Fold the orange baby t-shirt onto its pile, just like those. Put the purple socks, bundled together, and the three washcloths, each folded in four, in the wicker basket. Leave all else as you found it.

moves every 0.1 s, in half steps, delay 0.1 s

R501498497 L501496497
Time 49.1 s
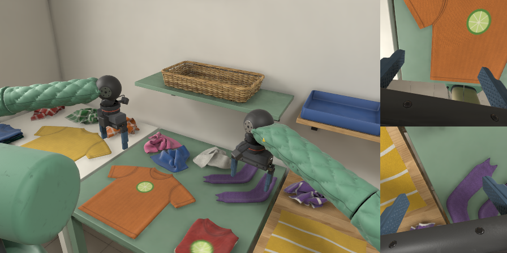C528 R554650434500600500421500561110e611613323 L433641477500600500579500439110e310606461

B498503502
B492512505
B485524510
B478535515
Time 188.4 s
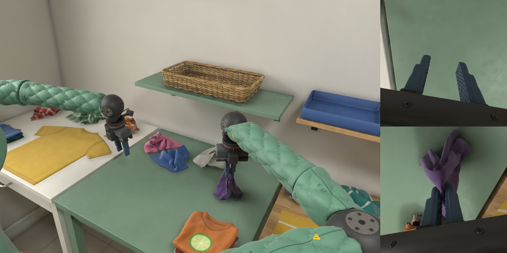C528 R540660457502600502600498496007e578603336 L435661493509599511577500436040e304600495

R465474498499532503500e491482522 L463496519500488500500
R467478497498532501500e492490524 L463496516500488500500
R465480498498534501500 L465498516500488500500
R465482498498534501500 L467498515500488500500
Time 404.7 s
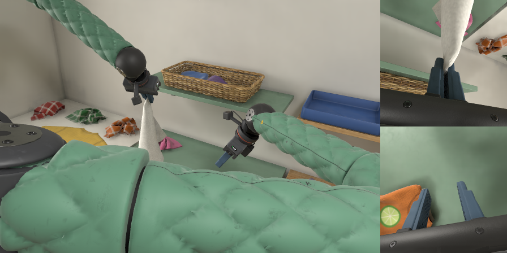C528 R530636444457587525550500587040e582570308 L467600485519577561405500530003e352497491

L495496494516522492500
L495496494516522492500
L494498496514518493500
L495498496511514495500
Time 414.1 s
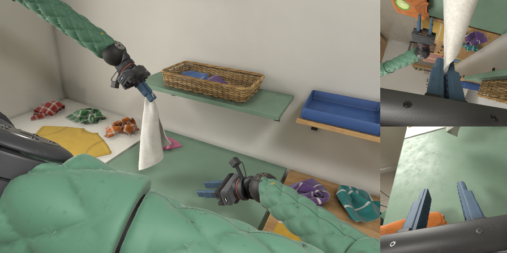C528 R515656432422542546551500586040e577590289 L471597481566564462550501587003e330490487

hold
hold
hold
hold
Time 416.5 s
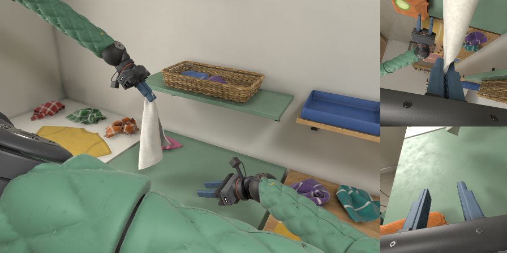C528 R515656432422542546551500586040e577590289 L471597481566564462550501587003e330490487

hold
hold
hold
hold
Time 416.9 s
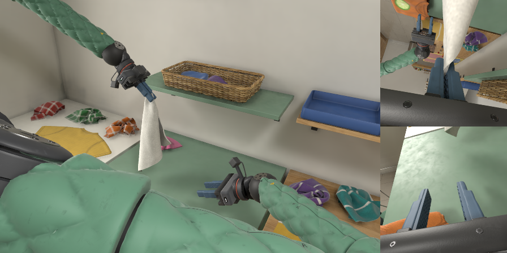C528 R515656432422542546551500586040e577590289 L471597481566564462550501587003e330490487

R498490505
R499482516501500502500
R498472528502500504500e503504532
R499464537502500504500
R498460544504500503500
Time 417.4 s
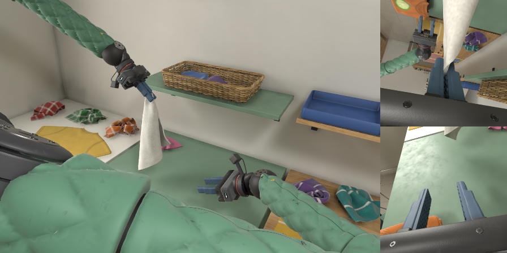C528 R515653435421541546551500586040e577590291 L471597481566564462550501587003e330490487

R493458548505500504500
R492458549503500505500
R489462548502500504500
R484466548502500504500
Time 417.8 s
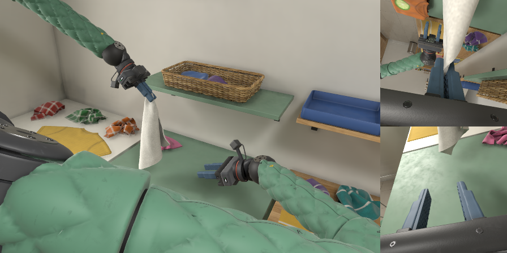C528 R515645445420537547550500586040e578591299 L471597481566564462550501587003e330490487

R481470546505500504500
R479476542503500505500
R477480543503500505500
R474484542
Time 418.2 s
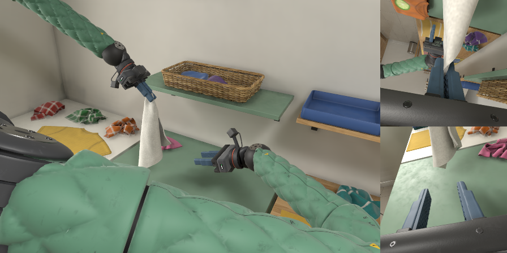C528 R511639457418533547550500587040e577595309 L471597481566564462550501587003e330490487

R470490538504500503500e492516551
R469492536504502503500
R465496538503502505497
R461498538
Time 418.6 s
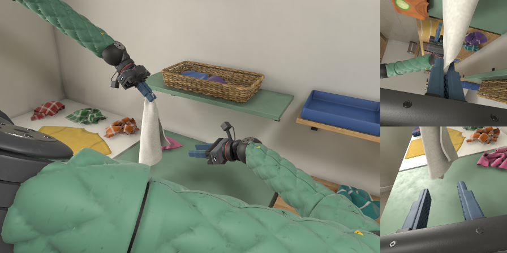C528 R505637465418530548550500586040e576598318 L471597481566564462550501587003e330489487

R458498537502500504500
R461498533504500503500
R461500529
R470498520501500502500
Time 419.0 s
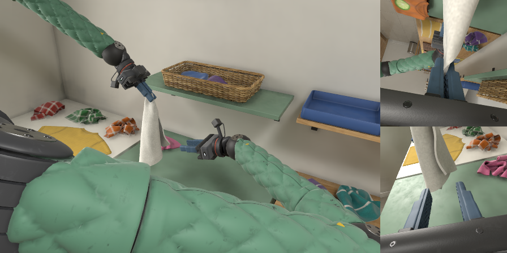C528 R497638473417527548550500587037e573602326 L471597481566564462550501587003e330489487

R478496514
R489496505
R494496501
hold
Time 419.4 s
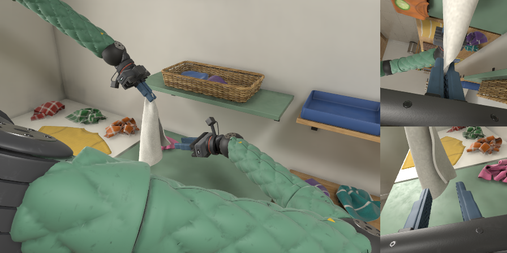C528 R494638476417526548550500587037e573603328 L471597481566564462550501587003e330489487

R497498499
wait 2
R494498501500500500497
R488498504
R481500507e493506526
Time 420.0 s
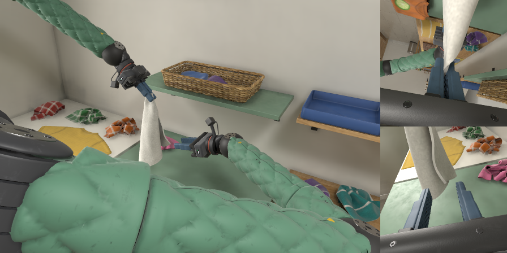C528 R493638476416526548550500587034e572603329 L471597481566564462550501587003e330489487

R479502511e492508529
R475504513e490512532
R472506515500500500496e488514533
R470504515e486516534
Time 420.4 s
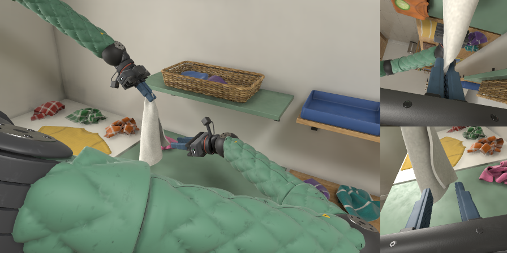C528 R489639479416526548550500587030e571604333 L471597481566564462550501587003e330489487

R470504515e486516534
R473504514502502499500e487514531
R475502513
R480502508500500500500
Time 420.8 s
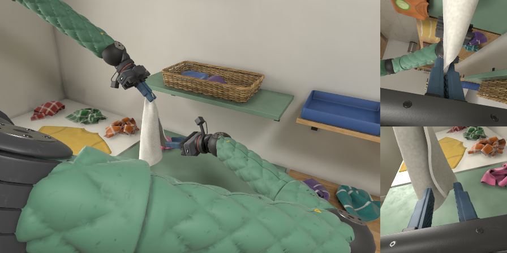C528 R483641482417526549551499586030e570606338 L471597481566564462550501587003e330489487

R487500505500500500497
hold
R497498499500500500500
hold
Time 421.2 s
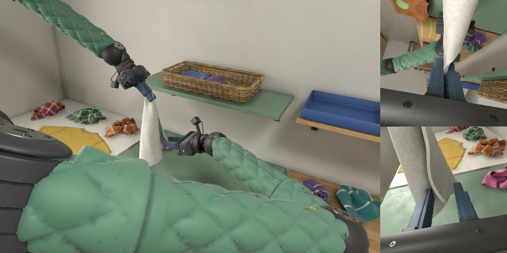C528 R481641484417526549551499586027e569606339 L471597481566564462550501587003e330489487

hold
R497496499
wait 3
R499498498500500500473
hold
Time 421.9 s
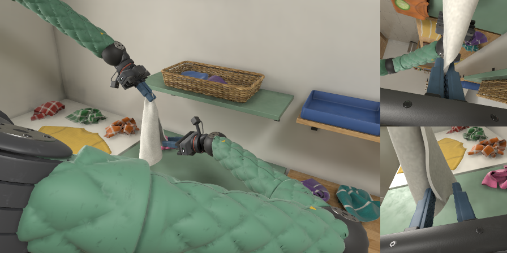C528 R481641484417526549550500586026e569606339 L471597481566564462550501587003e330489487

hold
R497496499
hold
hold
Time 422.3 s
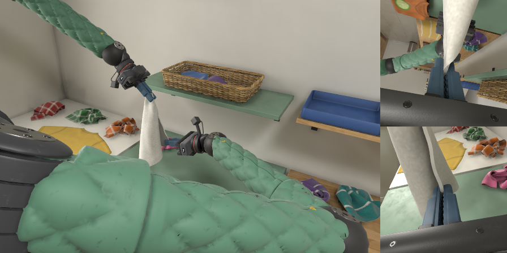C528 R481641484417526549551500586003e569606339 L471597481566564462550501587003e330489487

hold
hold
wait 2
R498496496499500498500 L496498497504504500500e509516509
R498496496498500496500 L494498496508508498500e505518511
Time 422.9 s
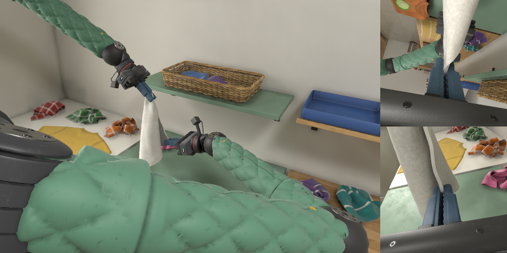C528 R481641484417526549551500586003e569606339 L471597481566565462551500586003e330490487

R497494495499500494500 L492498497513510498500e501520511
R497492495500498491500 L489498497517514498500e499520512
R498494492496498488500 L488500495521518498500e499520512
R500494491495498487500 L486500494523520497500e501522511
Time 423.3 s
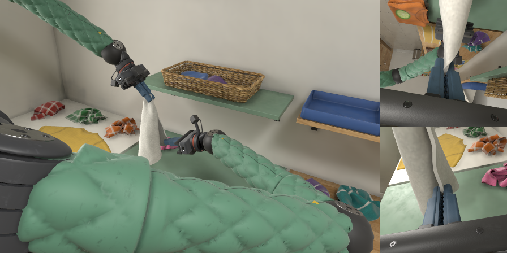C528 R481641483418532548550498587003e571601340 L469598481563568463559489580003e327491488

R500492491497498486500 L486502494523520497500e498520510
R497492490498498487500 L486500494523520497500e498522510
R497490490497498486500 L485500492521522498500e499522512
R499492489497498486500 L485502492522522500500e499524512
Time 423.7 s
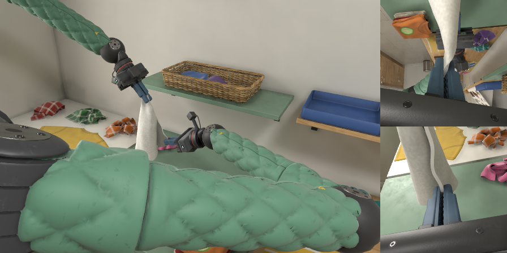C528 R481640481421540546549495587003e573593341 L466598480559573466570475567003e325493488

R500490491497498486500 L487502491522522500500e500526513
R499492489497498486500 L486504489522524500500e498528514
R501490488496496484500 L484504490521524498500e496530513
R501490488496496484500 L484504490521524498500e496532513
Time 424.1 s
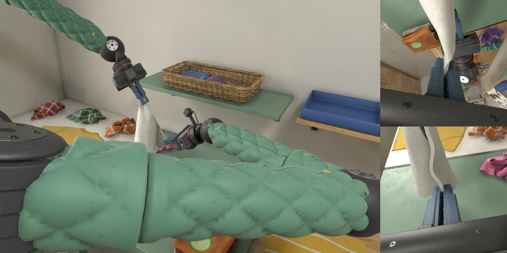C528 R482639479425549544546492588003e575584343 L464600478554578468580465549003e322496489

R499488489497496486500 L484504490522524500500e495536516
R498490487497496486500 L485502488521524501500e497536517
R500492487496496484500 L482504487521524501500e495538516
R501490488496496484500 L482504487521526501500e495540516
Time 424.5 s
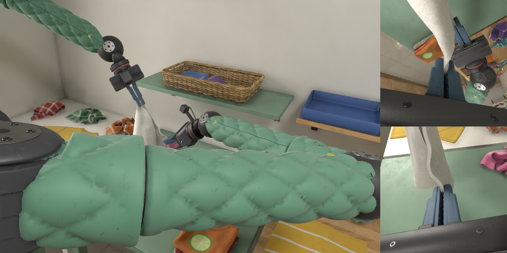C528 R482637477429557541544490589003e576578344 L461601476549582471586459531003e320499490

R500488487496496484500 L484506486519526502500e497540517
R500486487498496483500 L484506486519526502500e506528512
R500488487498494483500 L483506484519524502500
R502488486498494483500 L481508480519526502500
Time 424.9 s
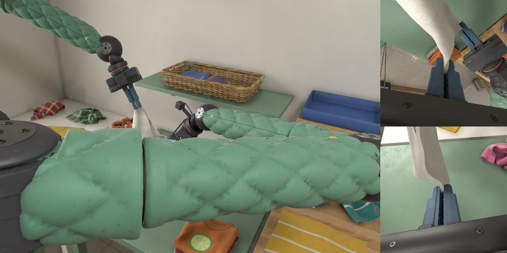C528 R482635474436567537539486591003e577567346 L457603473543587475590457505003e318503492

R502488486496494484500e496470522 L482508482517526503500
R502488486496494484500e496466522 L481508480517526503500
R502488486497494481500e495470521 L479508481517526503500e509518509
R501488484497492481500e495474521 L479508481518528504500e506534515
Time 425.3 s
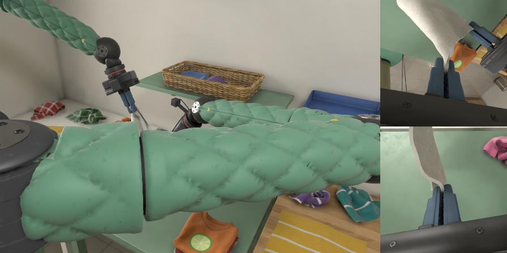C528 R483633472443575533533484593003e577559348 L454605470537591479590459483003e318503492

R502486486495492482500 L479510481516528505500
R503486485495492482500 L481512480515528503500
R503486483495492482500 L483510480515528503500
R503486483498492483500 L483510480513528504500
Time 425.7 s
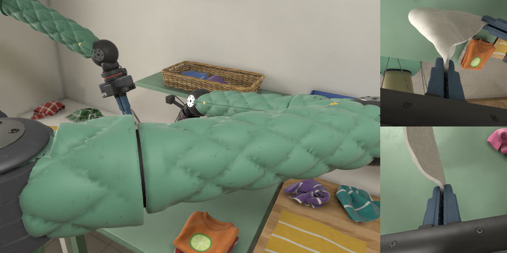C528 R484631469452583528526483595003e577553350 L450608466530594483585465460003e319505493

R503488483495492482500 L483510480513528504500
R505488484495492482500 L483512480513528504500e524498503
R503488485495492482500 L484512481513528504500
R503486483495490482500 L483512480513530504500
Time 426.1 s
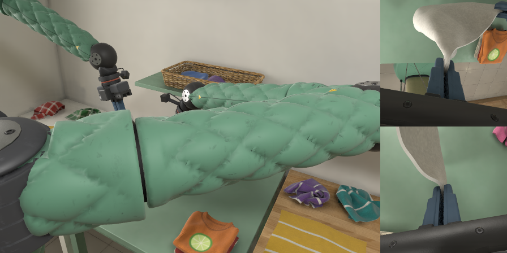C528 R485629466461589523518483597003e576546352 L447611462524596486575473440003e321503493

R503488483494490483500 L484512481513530504500
R504486482492490484500 L484514481513530504500
R504486482492490484500 L484514481512528505500e529498503
R504486482492490484500 L483514480512528505500e529500503
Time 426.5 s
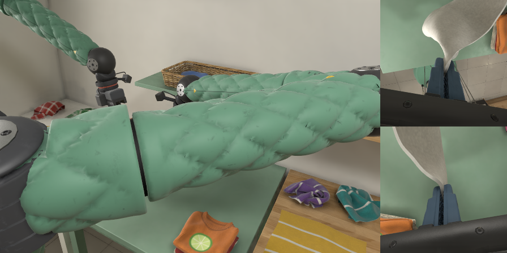C528 R486627462469594517510486598003e575542354 L444614459519598490563480425003e324503493

R506486481492490484500 L485514479513530504500e519520511
R506488481491488482500e485474528 L483516480512530505500e514544518
R505486484491488482500e484472531 L484516481512530505500e516534514
R505486484490488485500 L484516481512528505500
